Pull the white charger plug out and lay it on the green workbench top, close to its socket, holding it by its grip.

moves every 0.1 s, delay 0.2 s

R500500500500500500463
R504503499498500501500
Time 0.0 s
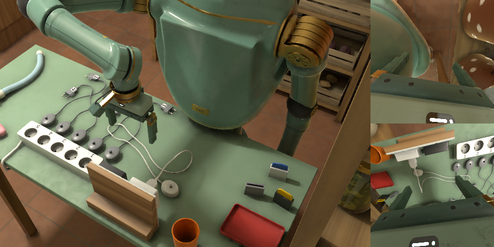C548 R471690412500600500413500550110e417628460 L591851464501600501565500424110e595724468

R510507498495500503500
R518514495491501505500
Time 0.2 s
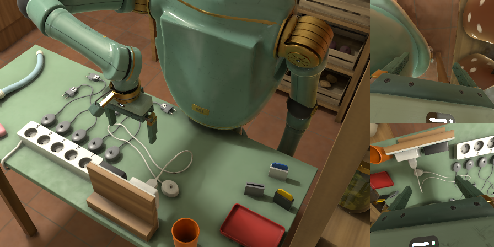C548 R471691412499600499413500550080e417628460 L591851464501600501565500424110e595724467

R523520492487502507500
R525524491485502508500
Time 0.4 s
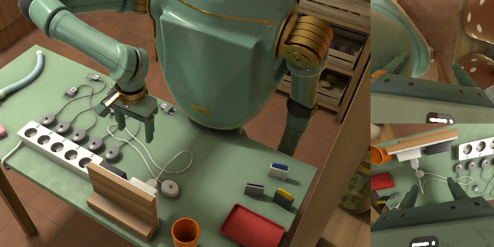C548 R475694411495600493414499550073e419629457 L591851464501600501565500424110e595724467

R524526490484501509500
R519528488484501509500
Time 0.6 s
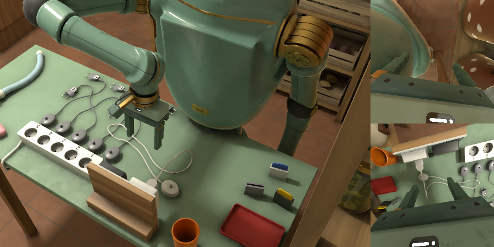C548 R480699409489598482414499552073e424630452 L591851464501600501565500424110e595724467

R514530486485501508500
R507527487488501506500
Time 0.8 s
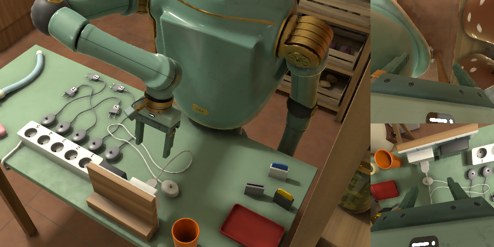C548 R484706406481594471415499553073e430631447 L591851464501600501565500424110e595724467

R501522490492501504500
R498513494
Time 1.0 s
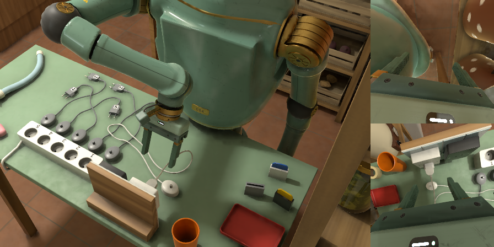C548 R486712403476590463415500553073e435634443 L591851464501600501565500424110e595724467

hold
hold
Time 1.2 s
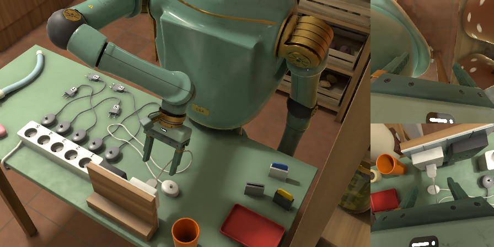C548 R485715401475588461416500554073e436636442 L591851464501600501565500424110e595724467

hold
R497506497
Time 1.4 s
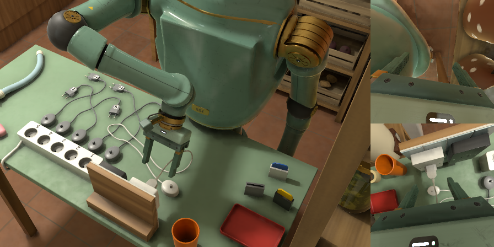C548 R485715401475588461416500554073e436636442 L591851464501600501565500424110e595724467

R495512494500499500500
R493518491
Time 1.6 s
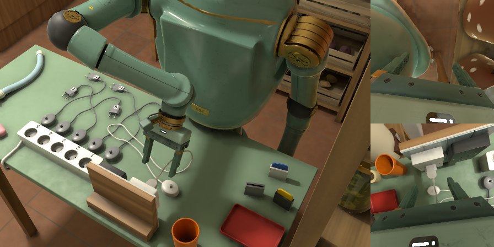C548 R485716401475588461416500554073e436637442 L591851464501600501565500424110e595724467

R492521489
R493518491
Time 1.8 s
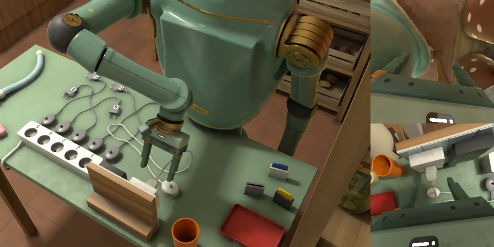C548 R483720399475588461415500553073e436639441 L591851464501600501565500424110e595724467

R496512495
R499506498
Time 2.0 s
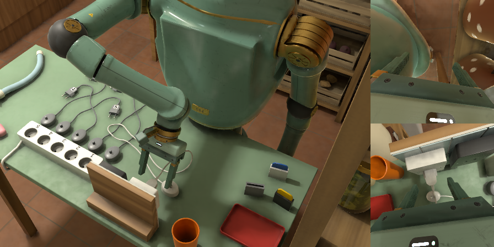C548 R482724397475589461415500553073e435642441 L591851464501600501565500424110e595724467

hold
hold
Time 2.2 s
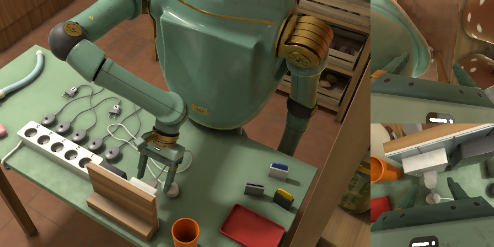C548 R481726396475588460415500553073e435644441 L591851464501600501565500424110e595724467

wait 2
R500499500500499500460
R500499500500499500460
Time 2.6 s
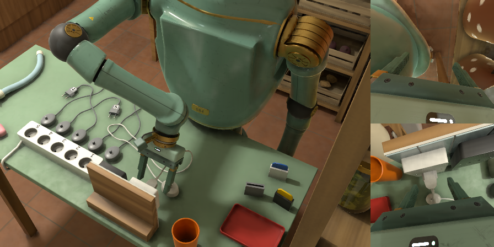C548 R481726396475588460415500553073e435644441 L591851464501600501565500424110e595724467

R500500500500500500460
R500500500500500500467
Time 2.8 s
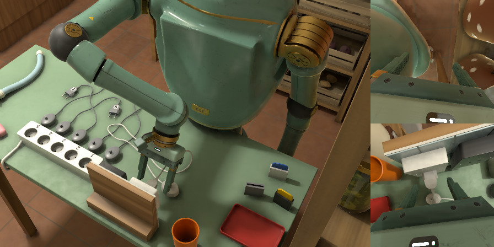C548 R481726396476588460415500552043e435643441 L591851464501600501565500424110e595724467

R499500501
hold
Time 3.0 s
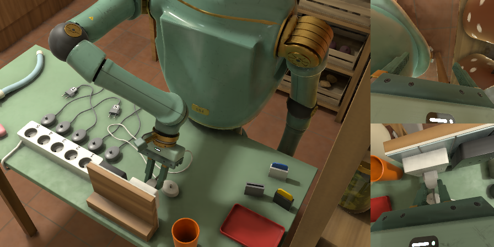C548 R482726396476588460415500552026e435644441 L591851464501600501565500424110e595724467

hold
R501500503
R502500505e500503500
R504499509500501500500
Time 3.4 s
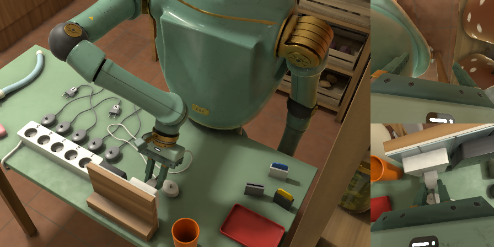C548 R482726396476588460415500552026e435643441 L591851464501600501565500424110e595724467

R507499513
R508499516
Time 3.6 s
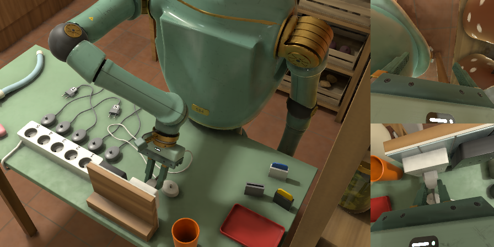C548 R482726396475588459415500552026e435644441 L591851464501600501565500424110e595724467

R508499515
R505500510
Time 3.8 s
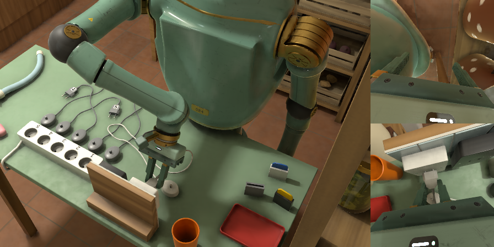C548 R483726399475588459415500553026e436644441 L591851464501600501565500424110e595724467

R504500506
hold
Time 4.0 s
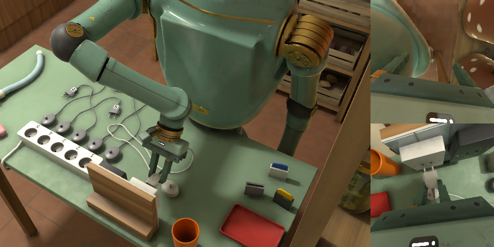C548 R485726402475588460415500553026e437644441 L591851464501600501565500424110e595724467

hold
hold
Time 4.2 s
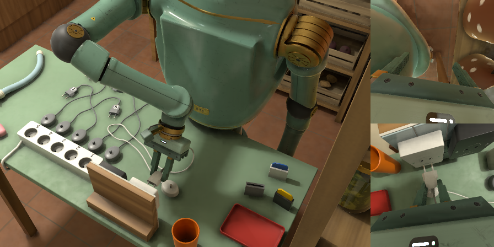C548 R485726403475588460415500553026e437644440 L591851464501600501565500424110e595724467

R495506503502503498500
R490513507504508497500
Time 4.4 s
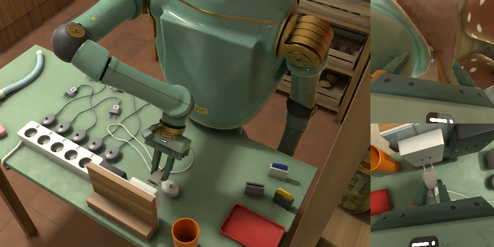C548 R485726403475588460415500553026e437644440 L591851464501600501565500424110e595724467

R485518510506511495500
R483521510508513494500
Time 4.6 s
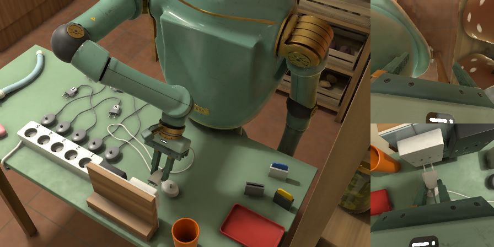C548 R484728403476590463417501556026e435646441 L591851464501600501565500424110e595724467

R483523508508514493500
R484525506507513494500
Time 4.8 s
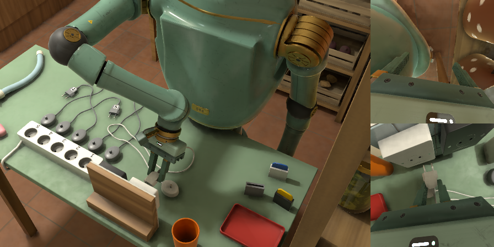C548 R481732406476592469423501563026e431650443 L591851464501600501565500424110e595724467

R487524502506511495500
R490521497505509496500
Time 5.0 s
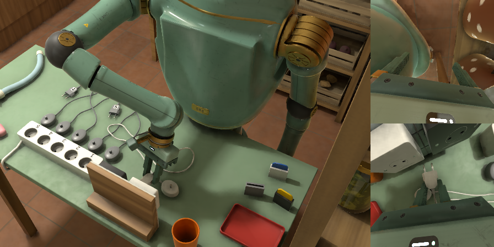C548 R477737407478595477430501571026e429654445 L591851464501600501565500424110e595724467

R494515496503505498500
R497510496
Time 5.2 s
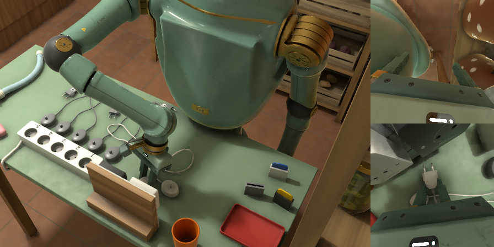C548 R474743407480597483436500577026e428658446 L591851464501600501565500424110e595724467

R498505498
hold
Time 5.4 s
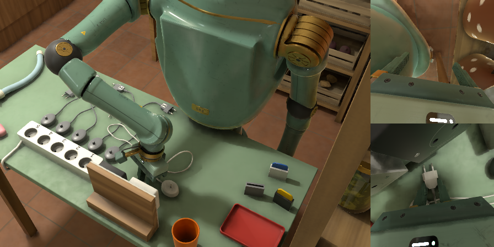C548 R473746406481597486438499578026e428660447 L591851464501600501565500424110e595724467

hold
R500501500500500500526
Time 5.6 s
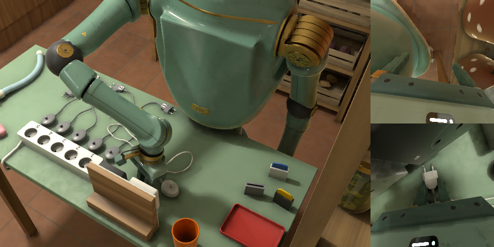C548 R473746406481597485438500578026e428660447 L591851464501600501565500424110e595724467

hold
hold
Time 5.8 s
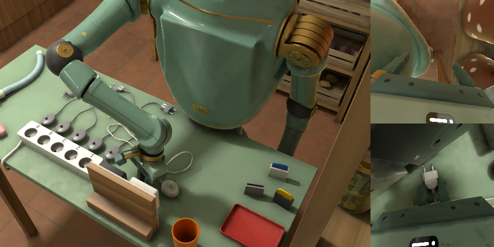C548 R473746406481597485438500578026e428660447 L591851464501600501565500424110e595724467

hold
R501495501
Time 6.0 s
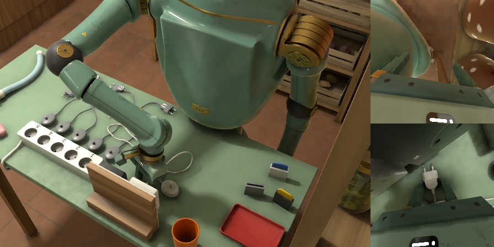C548 R473746406481597485438500578052e428660447 L591851464501600501565500424110e595724467

R502488502
R503478504e496489501
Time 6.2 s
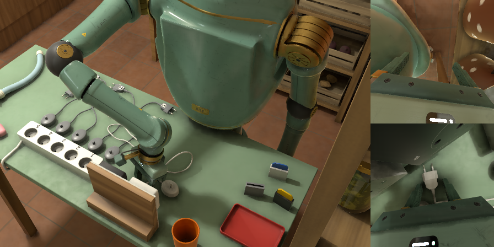C548 R473746406481597485438500578052e428660447 L591851464501600501565500424110e595724467

R505466507
R506458509
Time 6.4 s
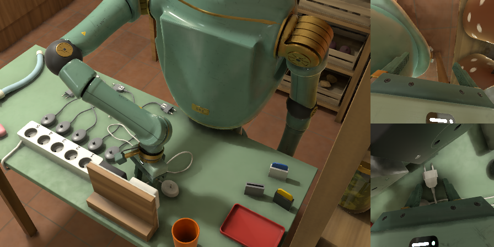C548 R474743406481597485438500578052e427657447 L591851464501600501565500424110e595724467

R506454511
R505460511
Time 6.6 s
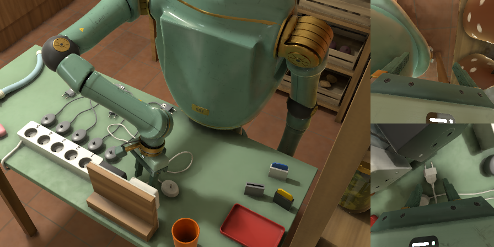C548 R475735408481597485438500578052e426652447 L591851464501600501565500424110e595724467

R504471508
R502483504
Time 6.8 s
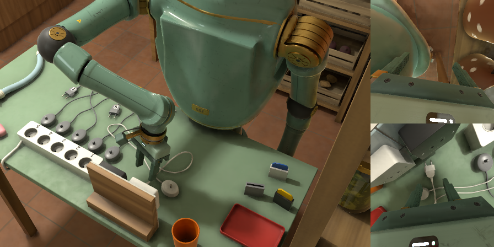C548 R476725410481597484438500578052e425645448 L591851464501600501565500424110e595724467

hold
R500498500
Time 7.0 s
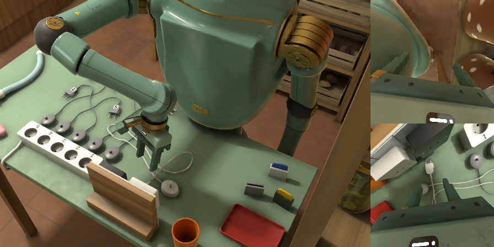C548 R477720412481597485438500578052e425643448 L591851464501600501565500424110e595724467

hold
hold
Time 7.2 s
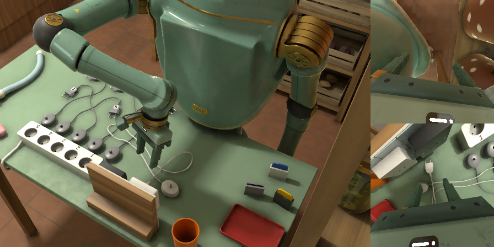C548 R477719412481597485438500578052e425642448 L591851464501600501565500424110e595724467

hold
hold
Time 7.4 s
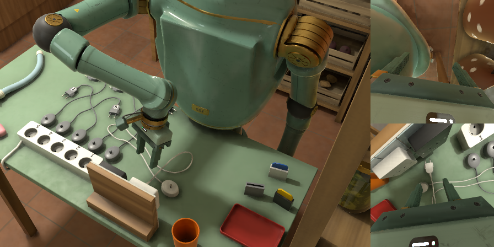C548 R477719412481597485438500578052e425642448 L591851464501600501565500424110e595724467

hold
hold
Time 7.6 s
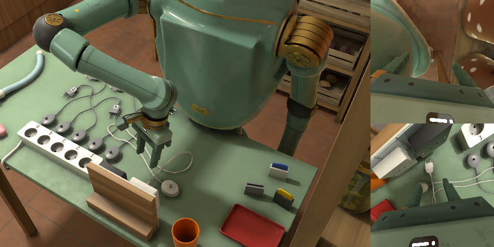C548 R477719412481597485438500578052e425642448 L591851464501600501565500424110e595724467

hold
hold
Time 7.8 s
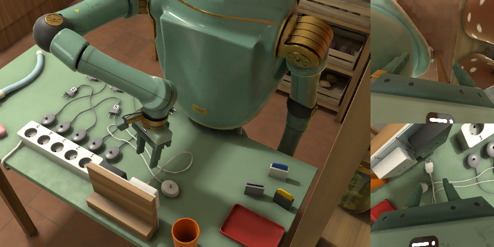C548 R477719412481597485438500578052e425642448 L591851464501600501565500424110e595724467

hold
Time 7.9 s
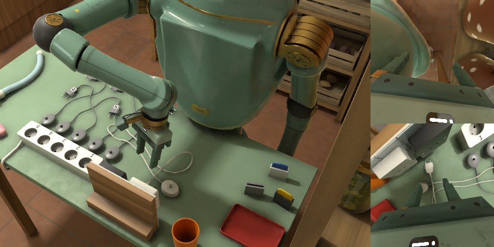C548 R477719412481597485438500578052e425642448 L591851464501600501565500424110e595724467

R500500501
done
